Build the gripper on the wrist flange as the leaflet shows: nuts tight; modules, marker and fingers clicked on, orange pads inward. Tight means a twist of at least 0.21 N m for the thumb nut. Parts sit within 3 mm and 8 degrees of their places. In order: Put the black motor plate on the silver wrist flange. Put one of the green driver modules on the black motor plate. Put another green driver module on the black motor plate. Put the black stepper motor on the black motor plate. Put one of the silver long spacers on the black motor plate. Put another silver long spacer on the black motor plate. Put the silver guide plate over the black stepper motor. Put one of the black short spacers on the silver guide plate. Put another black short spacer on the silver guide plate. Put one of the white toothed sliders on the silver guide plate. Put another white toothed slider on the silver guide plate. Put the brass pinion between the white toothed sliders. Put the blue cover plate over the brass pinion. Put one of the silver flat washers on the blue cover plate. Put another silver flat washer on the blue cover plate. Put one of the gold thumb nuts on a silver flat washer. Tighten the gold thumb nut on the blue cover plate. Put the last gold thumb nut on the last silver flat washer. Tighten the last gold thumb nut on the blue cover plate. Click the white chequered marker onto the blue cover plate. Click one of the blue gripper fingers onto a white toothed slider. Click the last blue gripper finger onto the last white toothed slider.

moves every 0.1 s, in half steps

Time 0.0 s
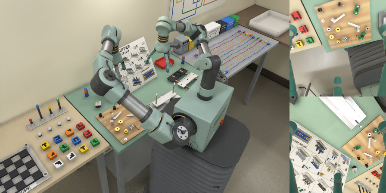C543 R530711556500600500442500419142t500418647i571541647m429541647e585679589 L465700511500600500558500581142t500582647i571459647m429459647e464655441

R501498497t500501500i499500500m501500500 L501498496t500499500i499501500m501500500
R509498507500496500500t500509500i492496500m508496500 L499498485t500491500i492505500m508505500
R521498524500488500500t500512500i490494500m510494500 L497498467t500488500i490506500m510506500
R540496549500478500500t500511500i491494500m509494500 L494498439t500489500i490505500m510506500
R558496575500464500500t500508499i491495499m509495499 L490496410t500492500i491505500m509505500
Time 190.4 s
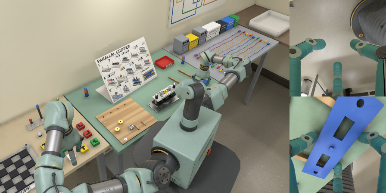C543 R604777583500600500574500432077t500453647i540524647m461523647e637695524 L432707393500600500556500583050t500533647i529484647m471483646e440668326

Rt500510499i490493498m509494498
Rt500511499i489493498m511493498
Rt500511498m509493498
Rt500513498i493493499m508492499
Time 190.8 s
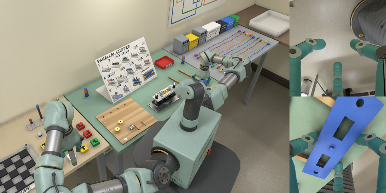C543 R604777583500600500574500432068t500455647i534522646m466522646e637695524 L432707393500600500556500583050t500533647i529484647m471483646e440668326

Rt500512498i495492499m505492499
Rt500511498m505491498
R499494498
R499478498i496491498m504490498
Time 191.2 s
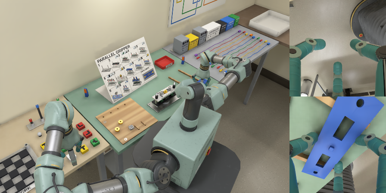C543 R604777583500600500574500432068t500454647i534522646m466521646e637695524 L432707393500600500556500583050t500533647i529484647m471483646e440668326

R499456496
R495422493500502500500
R490394489
R466372476500504500500i498491499m503492499e506470487
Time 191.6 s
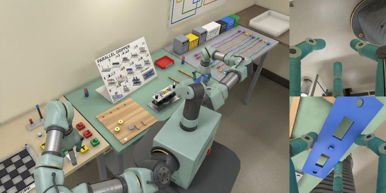C543 R604766583500600501573500432068t500454647i534521646m466521646e638693523 L432707393500600500556500583050t500533647i529484647m471483646e440668326

R440360461500506500500e503472490
R406372444
R380394427500506500500i492495498m508494498
R360426415500506500500
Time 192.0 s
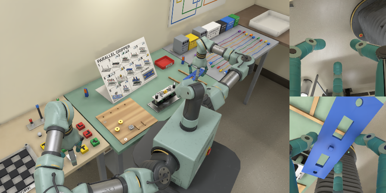C543 R590748575500600501571500430068t500454647i533521646m466521646e638689522 L432707393500600500556500583050t500533647i529484647m471483646e440668326

R349452406500508500500
R343472402e444538559
R341486403500508500500
R346492405
